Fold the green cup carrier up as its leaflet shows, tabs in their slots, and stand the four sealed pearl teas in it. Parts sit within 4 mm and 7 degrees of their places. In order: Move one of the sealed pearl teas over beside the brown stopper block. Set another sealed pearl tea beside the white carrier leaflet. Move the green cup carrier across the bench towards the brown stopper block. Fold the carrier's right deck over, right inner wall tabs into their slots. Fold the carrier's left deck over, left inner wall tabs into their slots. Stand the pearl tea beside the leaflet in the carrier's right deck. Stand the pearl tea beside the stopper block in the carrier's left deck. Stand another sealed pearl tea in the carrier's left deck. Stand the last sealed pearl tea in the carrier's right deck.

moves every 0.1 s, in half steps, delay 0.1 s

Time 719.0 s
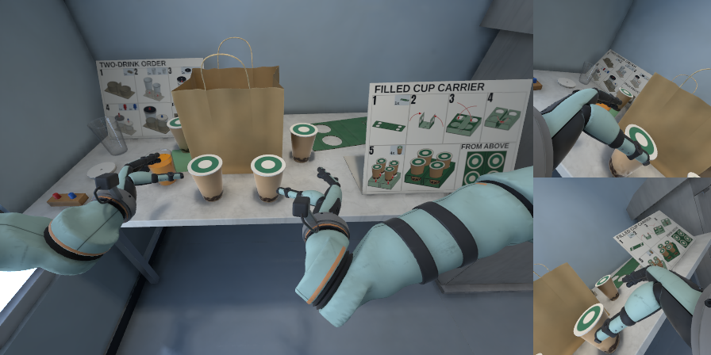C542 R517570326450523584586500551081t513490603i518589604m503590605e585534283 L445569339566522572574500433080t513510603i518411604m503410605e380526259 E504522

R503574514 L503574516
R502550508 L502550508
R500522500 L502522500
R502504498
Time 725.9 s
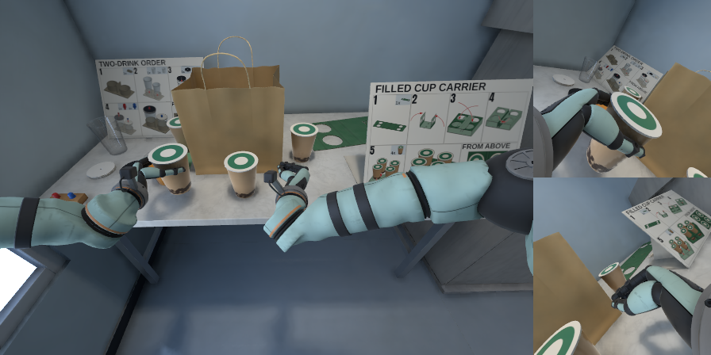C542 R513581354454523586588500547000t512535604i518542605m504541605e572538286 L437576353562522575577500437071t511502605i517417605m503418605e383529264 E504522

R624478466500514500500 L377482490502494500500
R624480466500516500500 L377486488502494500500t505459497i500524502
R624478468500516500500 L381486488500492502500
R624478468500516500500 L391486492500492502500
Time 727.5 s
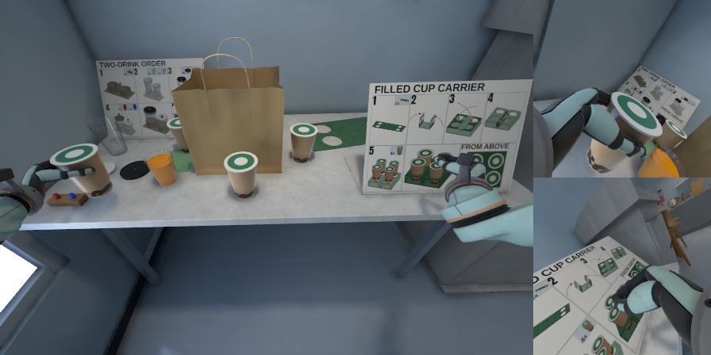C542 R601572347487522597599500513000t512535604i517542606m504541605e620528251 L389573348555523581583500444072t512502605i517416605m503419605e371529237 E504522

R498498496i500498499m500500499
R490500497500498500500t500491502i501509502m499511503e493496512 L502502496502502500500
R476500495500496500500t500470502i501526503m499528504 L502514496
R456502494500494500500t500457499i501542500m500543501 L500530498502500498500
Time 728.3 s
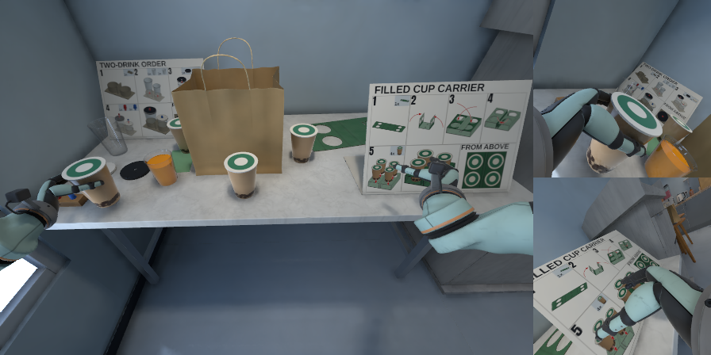C542 R585575345481523596598500519081t513491604i518585605m503585607e617528257 L389584348556519581582500443072t512502605i517416605m503419605e372531243 E504522

R421508490502490500500e468508544 L504524496t503469499i500518502m500513500
R421508490500490500500m500501500e462508546 L502514496t501490501i500506501m500504500e509504522
R421506490500492500500e462512544 L502504498t500501500i500499500m500499500
R421508492500492502500e460518544 Lt499501500m500499500
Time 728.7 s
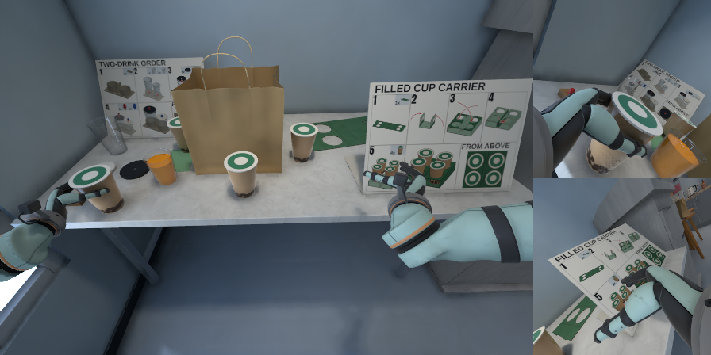C542 R567577342475522594597500526081t513489603i518586605m504590605e610530265 L389589348556518581582501443073t513503605i517416605m503418605e373533248 E504522

R421510492500490502500e458518542 Lt499501500i500499500m500498500
R421508492500490500500 Lt499501500i500499500m500498500
R421506492500490500500 Lt499504499i500498499m500494500
R421508490500490500500 Lt500505499i500498500
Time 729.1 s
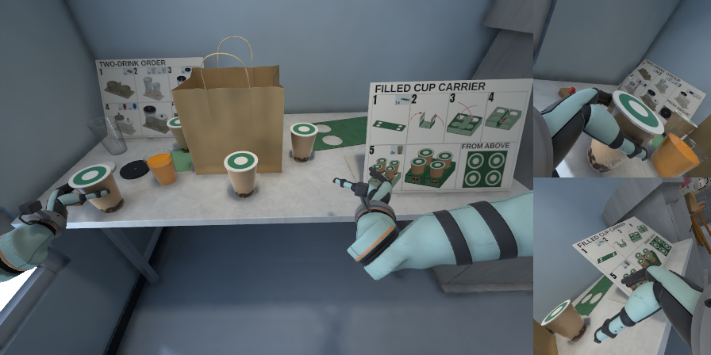C542 R549579340468522592595500532081t513489603i518586605m504589605e601533274 L389590348556518581582500443080t513506604i517412604m503415605e373532248 E504522

R421508490500490500500 Lt500504499
R421506490500490500500 L500496498
R421506492500490500500 L500496496
R421508490502490500500 L498494492
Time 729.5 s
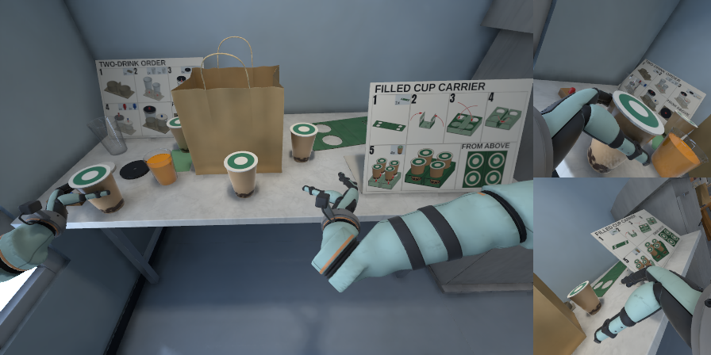C542 R531581338462523590592500539081t513489603i518586605m504589605e590538281 L389590348556518581582500443080t512511603i517411604m503411605e373532248 E504522

R423508490502490502500 L491492484
R421506490500490502500e439514521 L480488469
R421506490500490500500 L472484457
R425506490500490500500 L465484450
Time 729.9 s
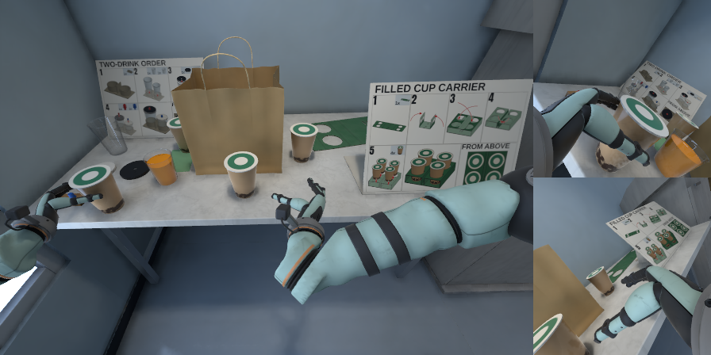C542 R513584336456522587589500545081t513489603i518586605m504589605e577543286 L386589343555518581583501444080t512511603i517411604m503411605e372532245 E504522

R433506491500492500500 L465486450
R452504492500494500500 L474486461
R470502494500496500500 L485488475
R488498497 L495492486
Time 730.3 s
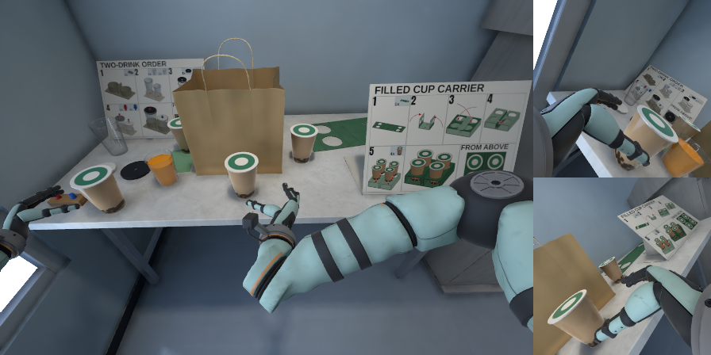C542 R500586334451522585587500550081t513489603i518586605m504589605e566547288 L380587335555518581583500444080t512511603i517411604m503411605e370530234 E504522

R498496496500498500500
hold
hold
R495498512
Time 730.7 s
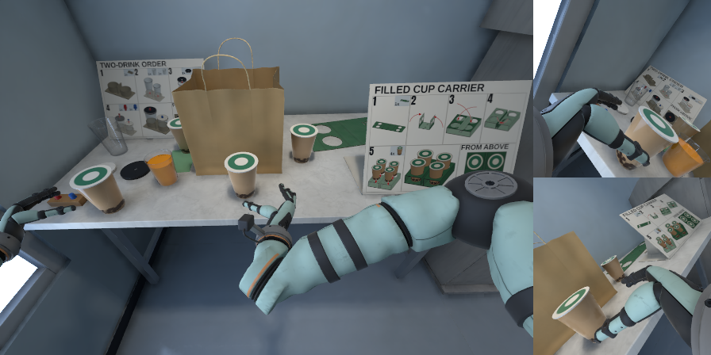C542 R499586334451522584586500551081t513489603i518586605m504589605e565547288 L379587334556518581582500443080t512511603i517411604m503411605e369530232 E504522

R485500529
R473504549
R463506568
R462506574
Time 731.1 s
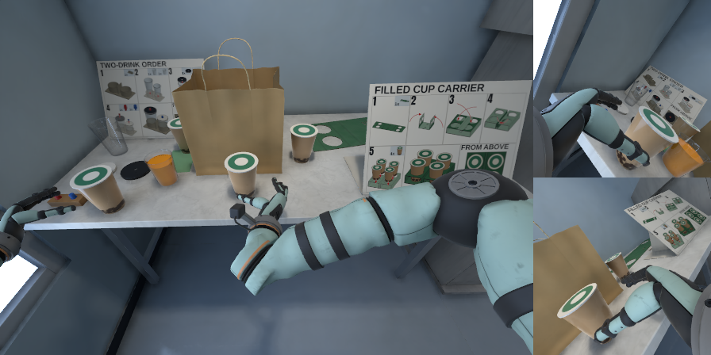C542 R494587342451522584586500551081t513489603i518586605m504589605e560546288 L379587334555518581582500443080t512511603i517411604m503411605e369530232 E504522

R464506572
R467504564
R473500553
R482498535
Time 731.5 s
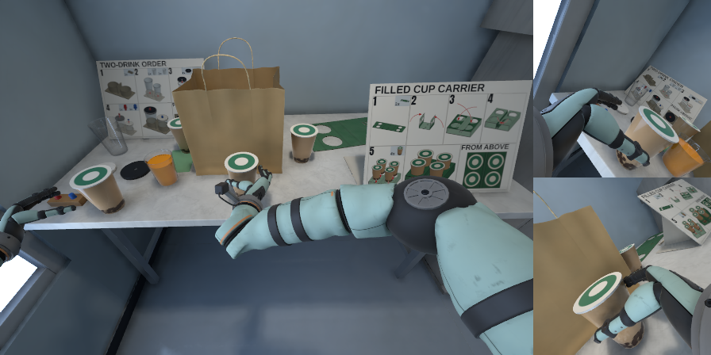C542 R485589358451522584586500550081t513489603i518586605m504589605e548548288 L379587333556518581582500443080t512511603i517411604m503411605e370530232 E504522

R489498519
R496496508i500504499
hold
hold
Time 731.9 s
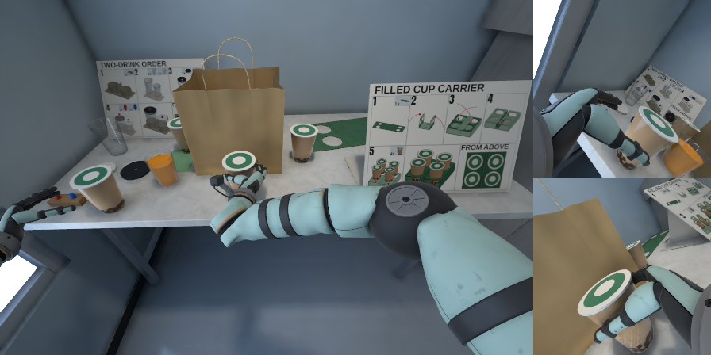C542 R483589362451522584586500551081t513489603i518588605m504589605e543549287 L379587333556518581582500443080t512511603i517411604m503411605e370530232 E504522

Ri500501500
hold
R500498498i500499500
R496498500
R494496502
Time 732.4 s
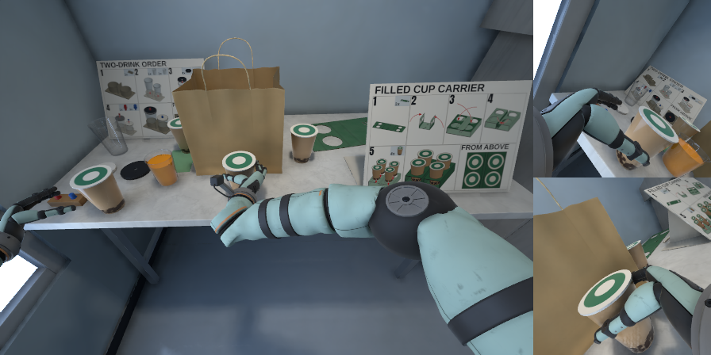C542 R482590362451522584586500551081t513489603i518588604m504589605e543549287 L379587334556518581582500443080t512511603i517411604m503411605e370530232 E504522

R494496502
Rt500501500
Ri501503499
R502496498i500501500m500497500
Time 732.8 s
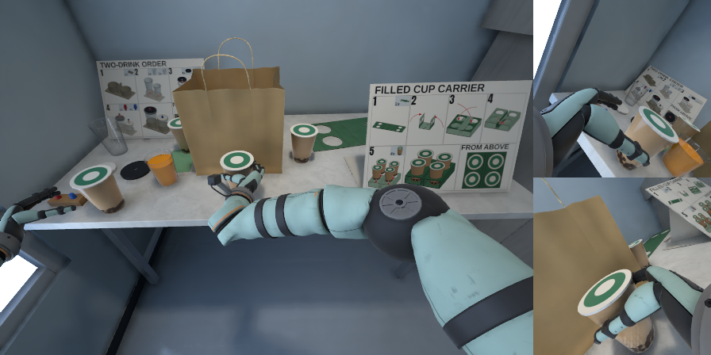C542 R481590363451522584586500551081t513489603i517587605m504589605e541550286 L379587334556518581582500443080t512511603i517411604m503411605e370530232 E504522

Rm500495500
hold
Rm500495500
Rm500495500
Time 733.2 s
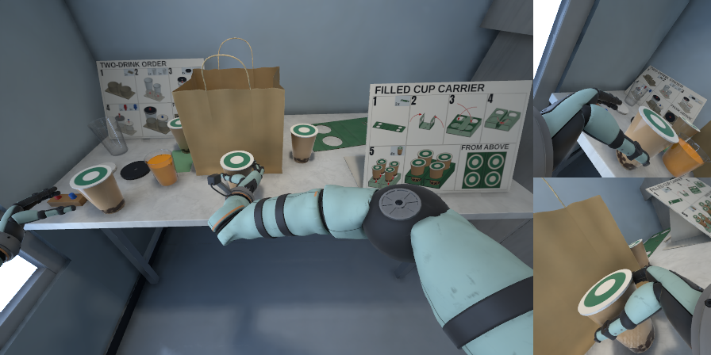C542 R481590363451522584586500551081t513490603i518588605m504585605e541550286 L379587333556518581582500443080t512511603i517411604m503411605e370530232 E504522

Rm500495500
Rm500495500
Rm500495500
Rm500499500
Rt500520504i500490503m500496500
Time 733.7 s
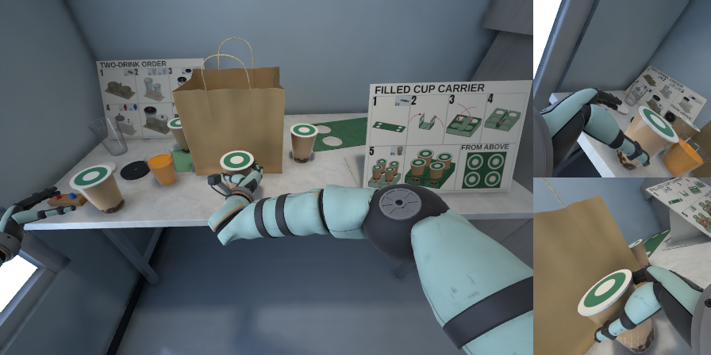C542 R481590363451522584586500551081t513490603i518588605m504579605e541550286 L379587333556518581582500443080t512511603i517411604m503411605e370530232 E504522

Rt501536502i500480504m500491500
Rt502547497i499472502m500485498
Rt502543497m500483498
hold
hold
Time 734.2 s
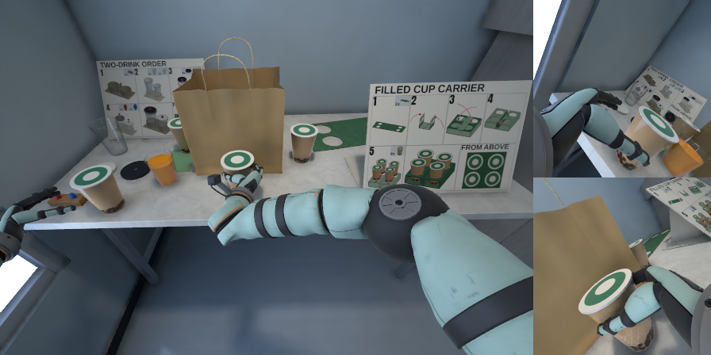C542 R481590363450522584586500551071t513497605i517581606m504579605e541550286 L380587333556518581582500443080t512511603i517411604m503411605e370530232 E504522

Ri500477502
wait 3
R502494498
R502490498
R502480498
R502470496
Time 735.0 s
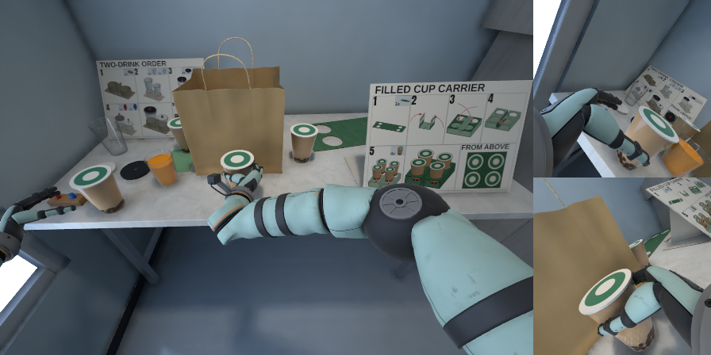C542 R481589363451523584586500551072t512497605i517583606m503579605e541550286 L379587333556518581582500443080t512511603i517411604m503411605e370530232 E504522

R502470496
R502474496
R502482496
hold
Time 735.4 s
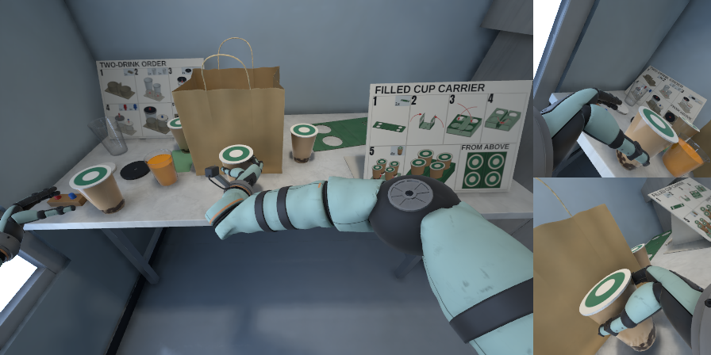C542 R481584363451523584586500551072t511497605i517583606m503579605e542547287 L379587333556518581582500443080t512511603i517411604m503411605e370530232 E504522

hold
R520494491 L504480496503498490500
R539492484500504500500 L506460494505496478500
R569488476500508500500t505541497e550484505 L512436491506494462500
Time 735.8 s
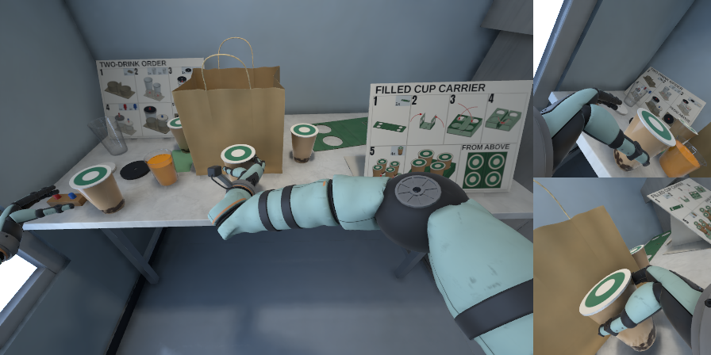C542 R484584362451523584586500550072t511497605i517583606m503579605e544546287 L380584333556514582583497444080t512511603i517411604m503411605e370530231 E504522

R593486469500510502500e572478504 L518418491509492447500
R606486466500510502500e586480500 L520416497511490435500
R612486464500510500500e588482493 L520426507512488427500
R614486464500512500500e587482485 L519440517512488421500
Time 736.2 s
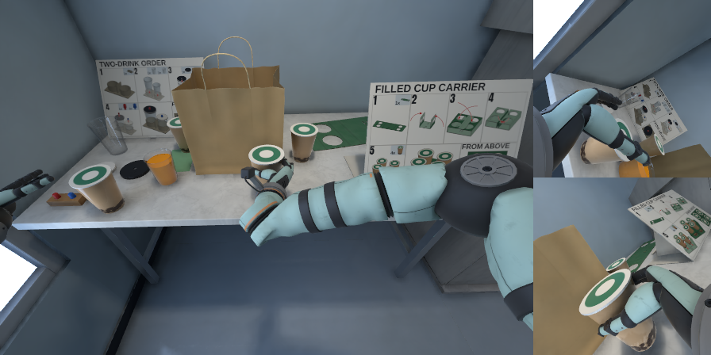C542 R501582357456522587589501545072t511496605i517583606m503579605e560541288 L382569333551489585581471448080t512511603i517411604m503411605e369528223 E504522

R614486464500512500500e585484480 L519454521512490417500
R614486464502512500500e585482474 L519464519510490417500
R614486464502512500500t506541497 L521470517510490417500
R614484464500512500500 L521474517510490417500
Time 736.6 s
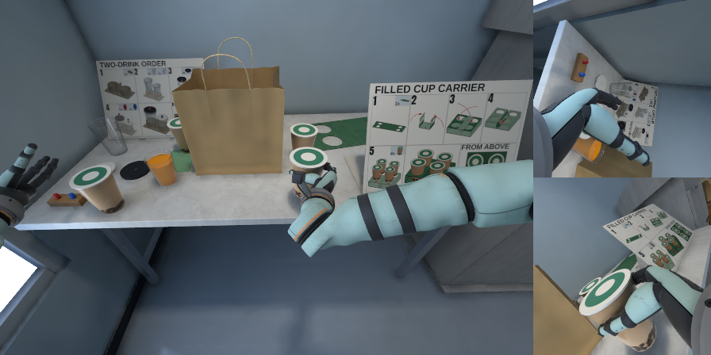C542 R529580350464522591593500537072t511496605i517583606m503579605e580536284 L385557338521452585550430449080t512511603i517411604m503411605e369529227 E504522

R616486464500514500500 L523480513508490417500
R614486464500514500500 L527486511506490418500
R614488466500512500500 L526490509504490418500
R615494476500512500500 L530494506504490418500
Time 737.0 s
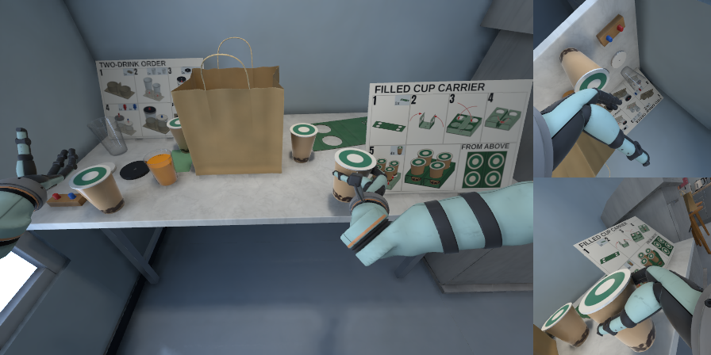C542 R554578344472522593596500529072t513496605i517583606m503579605e598533275 L389554342480445581505417445080t512511603i517411604m503411605e370528234 E504522

R617502486500512500500 L534500502504488418500
R616508498500512498500e542494454 L538506500502488418500
R614512504500512498500e530494462 L542508498500486418500
R610512506500512500500 L546512496498484416500
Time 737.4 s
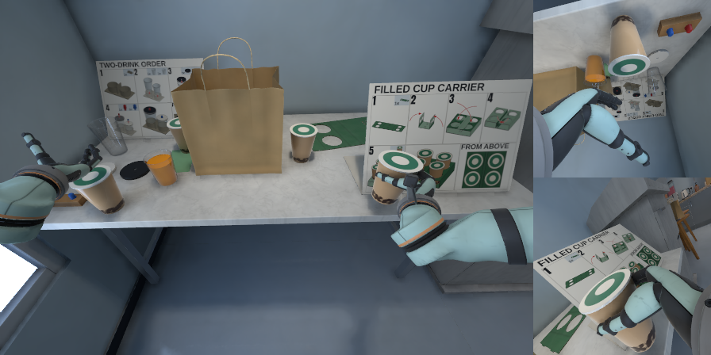C542 R579580344480522595598500521072t513496605i517583606m503579605e612531263 L395556343444466575461431439080t512511603i517411604m503411605e372527240 E504522

R600512507500512500500 L550514491496484418500
R576508504500508500500 L555514485496484418500
R550502499500506500500 L559516481494482418500
R524498497 L565518477490480420500
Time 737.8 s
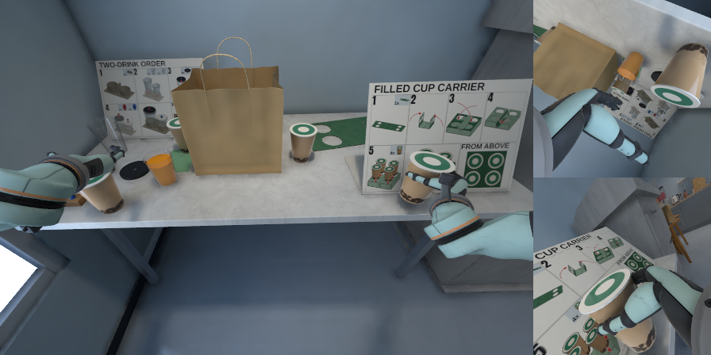C542 R598583346486523596599500514072t513496605i517583606m503579605e617531256 L406561341426509566436465432080t512511603i517411604m503411605e374525246 E504522

L569518472488476421500e522488535
L572516466486474421500e522484531
L576514460484472423500e522484529
R498494498t503540497 L580514452480470425500
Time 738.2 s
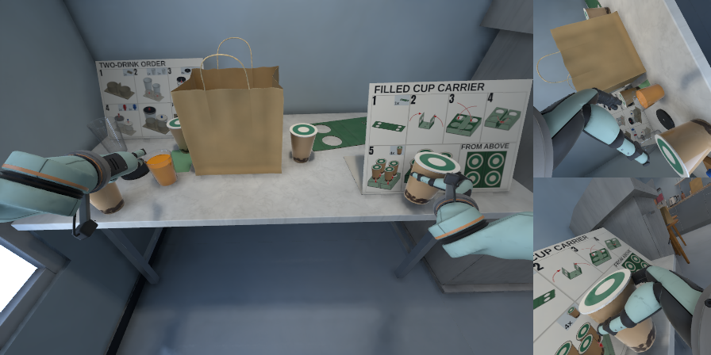C542 R601583347487523597599500513072t513496605i517583606m503579605e618531256 L422568335434557550439499421080t512511603i517411604m503411605e377523252 E504522

L581512448476468425500
L579508442472466429500
L579504436471464433500
L575500432469462440500
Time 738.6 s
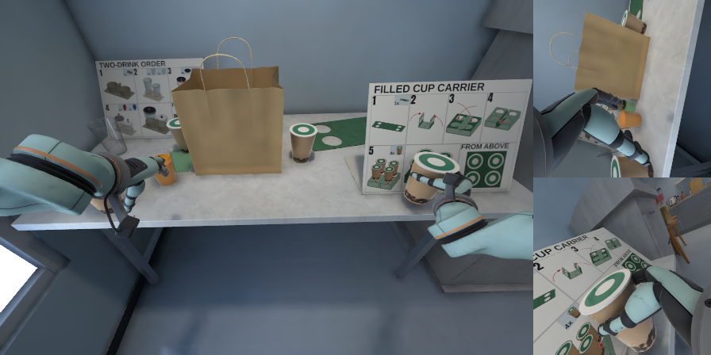C542 R600583347487523597599500513072t512496605i517582606m503579605e618531256 L442572323466591525465512407080t512511603i517411604m503411605e381520258 E504522

L565498435469464448500e521480515
L547496449476474463500
L528496466483482477500
L513496483491492488500
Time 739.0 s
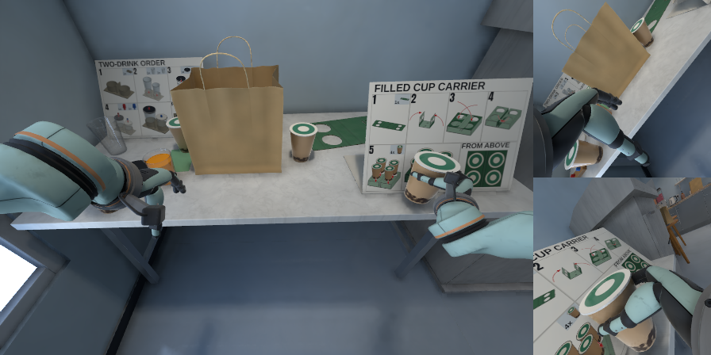C542 R600583347487523597599500513072t512496605i517582606m503579605e618531256 L456572311496600503491502400080t512511603i517411604m503411605e385516261 E504522

hold
L498498496500500498500
hold
L498496498
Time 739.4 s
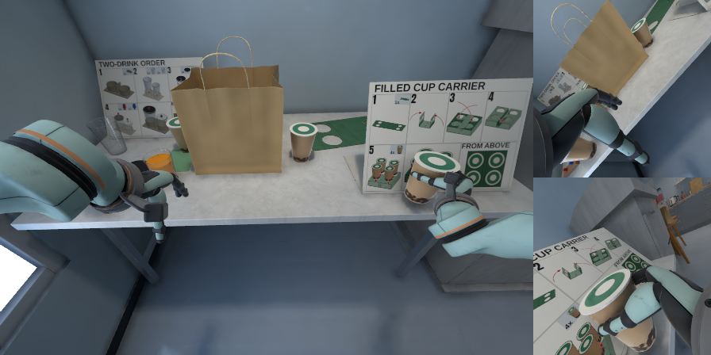C542 R600583347487523597599500513072t512496605i517582606m503579605e618531256 L457572310500600500493500400080t512511603i517411604m503411605e385515261 E504522

hold
R498494496
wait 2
R498498496502500500500
R498504496504500500500
R500512496506500502500
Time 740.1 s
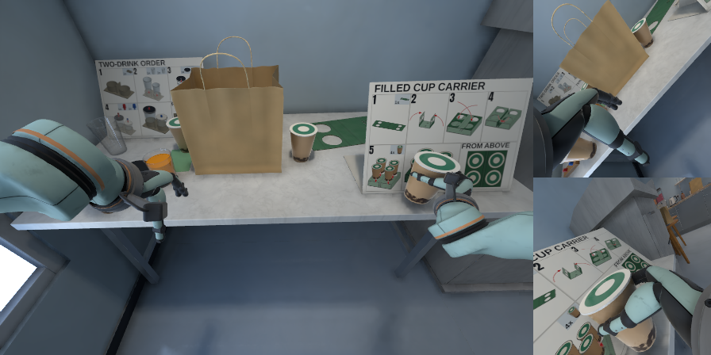C542 R600583346487522597599500513072t512496605i517582606m503579605e618531256 L457572310500600500493500400080t512511603i517411604m503411605e385515261 E504522

R502518494506500502500
R502516494
R500514496502500500500t504530500i499482502m500487499
R498508496t501510501i500494501m500495500
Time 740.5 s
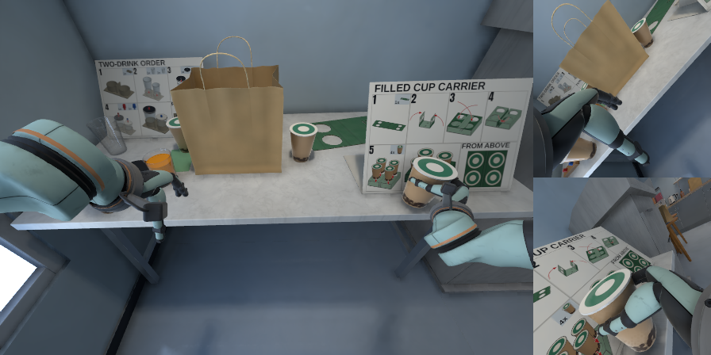C542 R601587346487519597599500513072t512496605i517582606m503579605e618534257 L457572310500600500493500400080t512511603i517411604m503411605e385515261 E504522

R498502496t500499500i500501500m500501500
Rm500502500
Rt500499501i500502500m500502500 L500498498
Rt500499500m500502500
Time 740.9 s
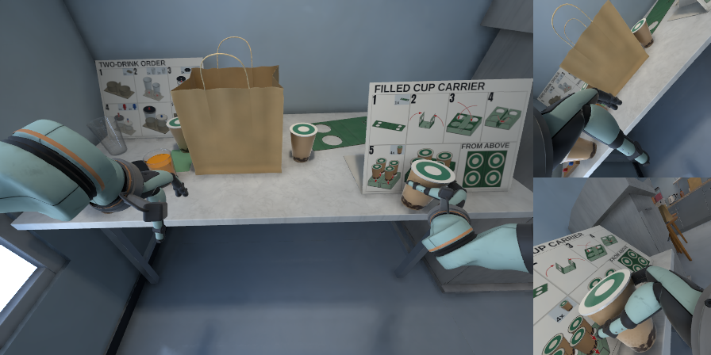C542 R601589346487518598599500513077t512493604i517585605m503581605e617536258 L457572310500600500493500400080t512511603i517411604m503411605e385515261 E504522

Rt500498499m500506500
Rt501499500i500502500m500508500
Ri501503499
Ri501504499
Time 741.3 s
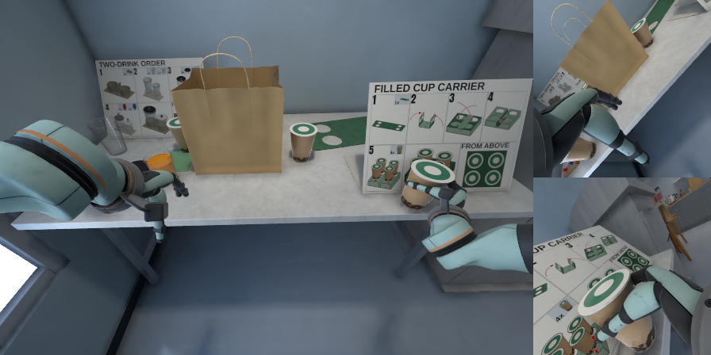C542 R601589346487518597599500513081t512490603i517586605m503586606e617536258 L457572310500600500493500400080t512511603i517411604m503411605e385515261 E504522

R500496494i501502499
R501492482
R502490466
R503486446
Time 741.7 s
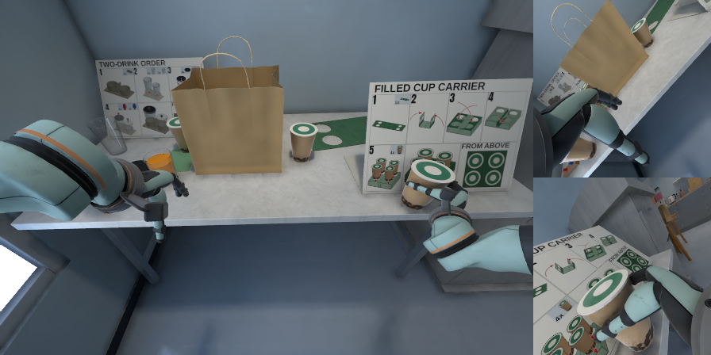C542 R601589344487518597599500513081t513489603i518587605m503589606e618535257 L457572310500600500493500400080t512511603i517411604m503411605e385515261 E504522

R505480434e518486463
R495464436502504500500
R479446445500508500500
R460422460500512500500
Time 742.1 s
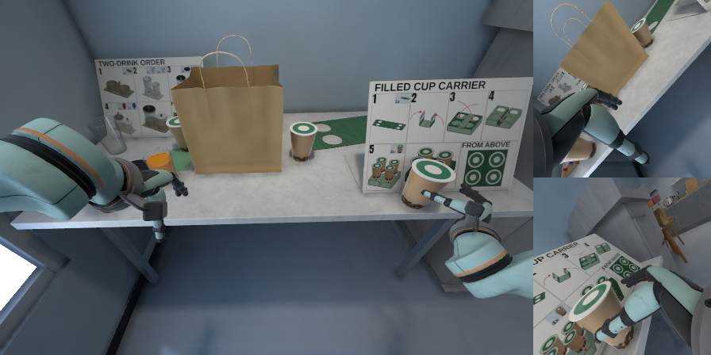C542 R601584331488518598599500512081t513489603i518585605m503589605e623532248 L457571310500600500493500400080t512511603i517411604m503411605e385515261 E504522

R445400473500516500500i500504499
R433388481498520500500
R429384484498522500500e464456544
R429382484498524500500e451444553
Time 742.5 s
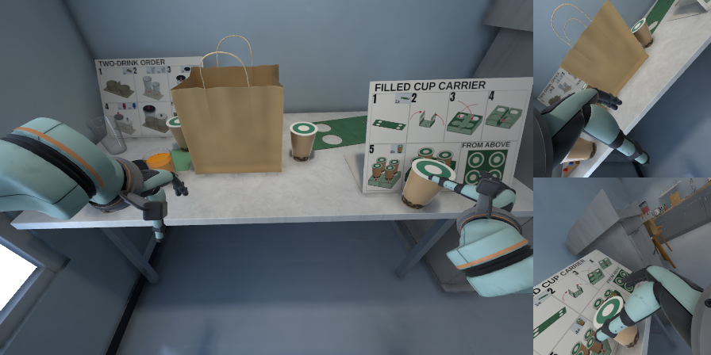C542 R591565324500519598600501500081t513489603i518587605m503589605e622526247 L457571310500600500493500400080t512511603i517411604m503411605e385515261 E504522

R427382486498526500500e431420556
R427388488498528498500e396378545
R433392487498530498500e375358520
R451414487500528500500
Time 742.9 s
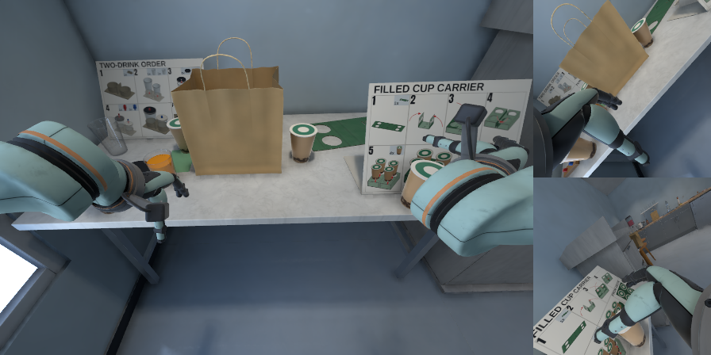C542 R577542321518522596598501482081t513489603i518589604m503589605e607508256 L457572310500600500493500400080t512511603i517411604m503411605e385516261 E504522

R467442488500520500500
R486468493500510500500
R498488496
hold
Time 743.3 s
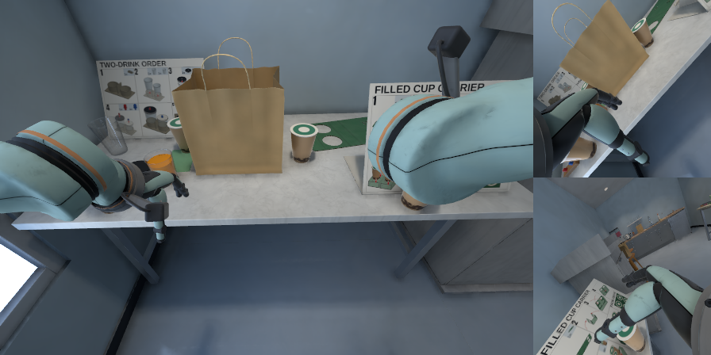C542 R570529319532522592595500468081t513489603i518589604m503589605e591491254 L457572310500600500493500400080t512511603i517411604m503411605e386516261 E504522

hold
hold
hold
hold
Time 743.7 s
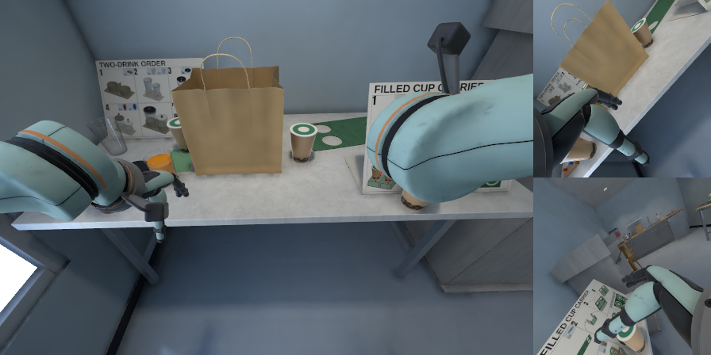C542 R570529318532522592595500467081t513489603i518589604m503589605e591491254 L457572310500600500493500400080t512511603i517411604m503411605e386516261 E504522

R502498498
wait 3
R500490496e494492500 L500490496
R500474492e483466489 L502472494502500500500e498496502
R499454490502500500500e475442481 L502454494e498488500
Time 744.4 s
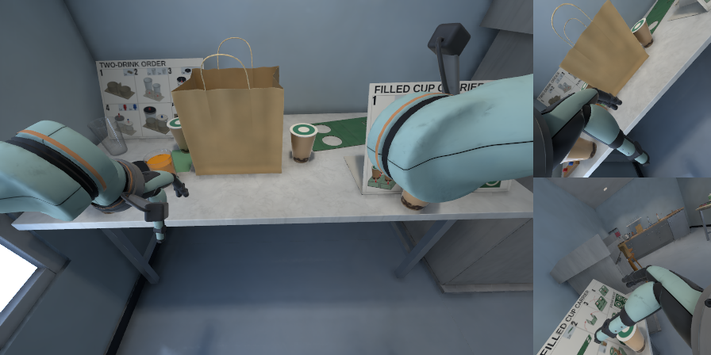C542 R570529319532522592595500467081t513489603i518589604m503589605e591490254 L457572310500600500493500400080t512511603i517411604m503411605e386516261 E504522

R499444490e475436481 L500446494502500500500e500476498
R500442494e477438483 L500442496e500472498
R502452498e480446491 L500452498e502474498
R502462502e480450495 L500460502e504474500
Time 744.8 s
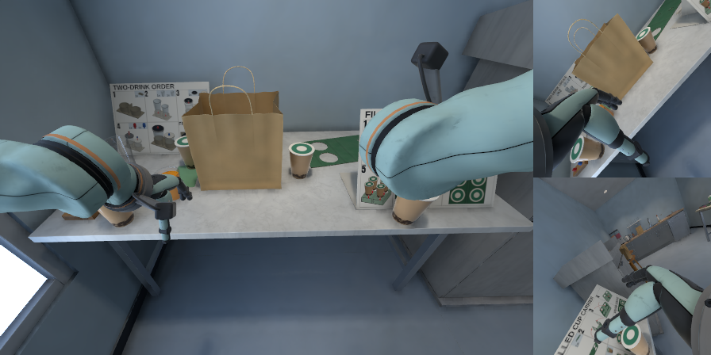C538 R571529324532521592594501467081t513489603i518589604m503589605e586488255 L458573317500600502493502400080t512511603i517411604m503411605e386523267 E504522

R500472504498500500500e478456501 L502470504498500500500e504478502
R500486504e478466507 Le504492504
R502498502e486486507 L500498500
Re496500504
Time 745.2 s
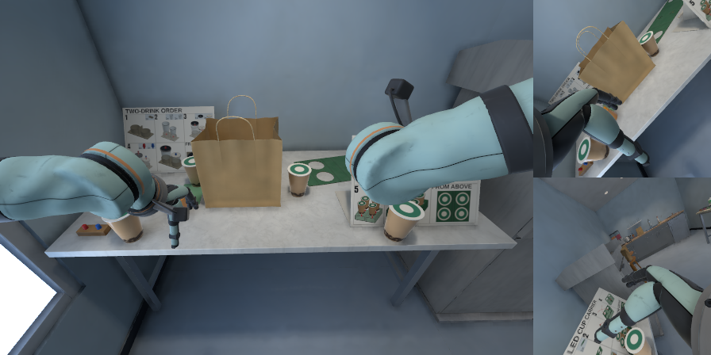C535 R572536333533521592594500467081t513489603i518589604m503589605e582491261 L459579325500600500493500400080t512511603i517411604m503411605e386531274 E504522

hold
hold
R500494496
L502494496m500501500
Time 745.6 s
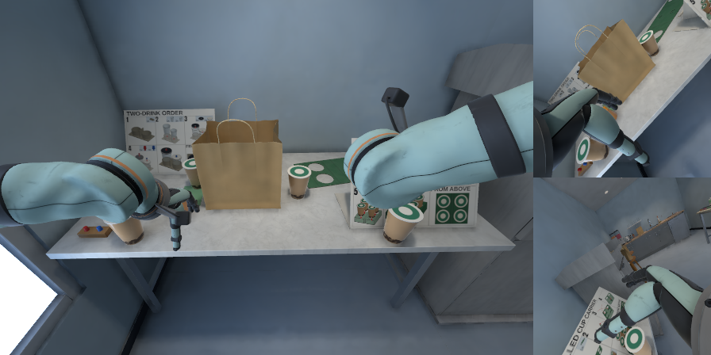C535 R572537333532522592594500467081t513489603i518589604m503589605e581490261 L458580325500600500493500400080t512511603i517411604m503411605e386532274 E504522

Li499500500m500513500
Li497500500m501539488
Li496500500m501546471
Lm502535461
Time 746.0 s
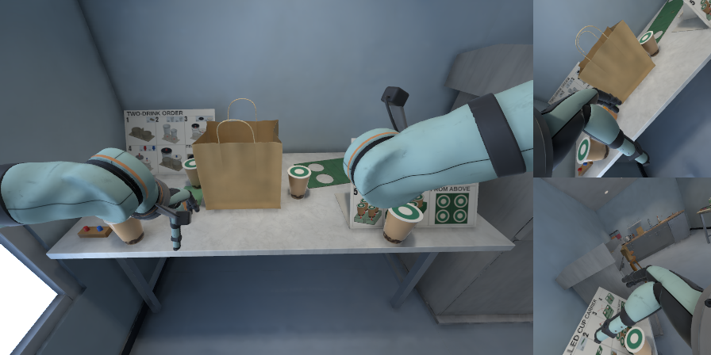C535 R572537333532522592594500467081t513489603i518589604m503589605e581490261 L459580325500600501493501400079t512511603i516410604m503428604e387532275 E504522

Lm501516469
Li499500500
hold
hold
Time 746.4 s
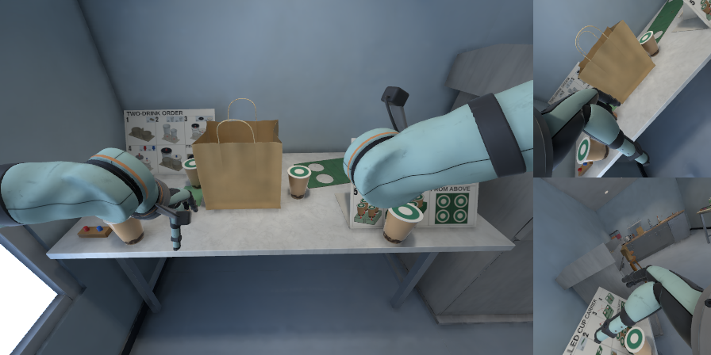C535 R572537333532522592594500467081t513489603i518589604m503589605e581490261 L459580325500600501493501400061t513511603i513411604m505463564e387532275 E504522

B501498500
B504494501
B509487503
B514479505
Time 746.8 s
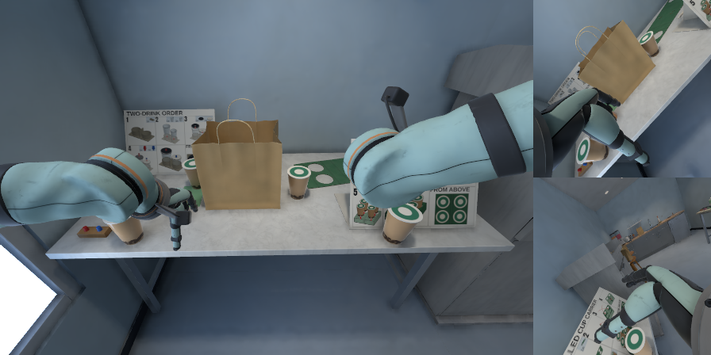C535 R572537333532521592594500467081t513489603i518589604m503589605e582491262 L459580325501600501493501400061t513511603i513411604m505464563e387532275 E504522

R510502501498500502500 B519472506
B523466507
B527460508
B531455510
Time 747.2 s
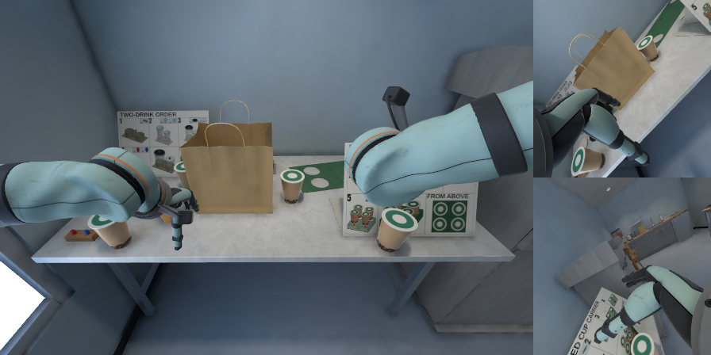C535 R572537333532522592594500467081t513489603i518589604m503589605e582491262 L459580325500600501493501400061t513511603i513411604m505464563e388532275 E504522

B534451511
B535448511
B537445511
B539444512
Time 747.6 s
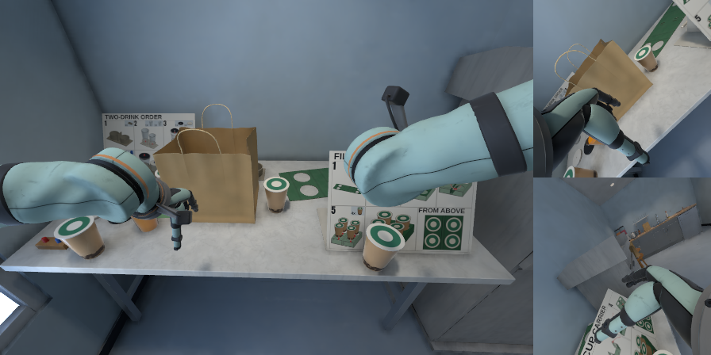C535 R572537333532522592594500467081t513489603i518589604m503589605e582491261 L459580325500600501493501400061t513511603i513411604m505464563e387532275 E504522

B539443512
B539443512
B538444512
B537446511
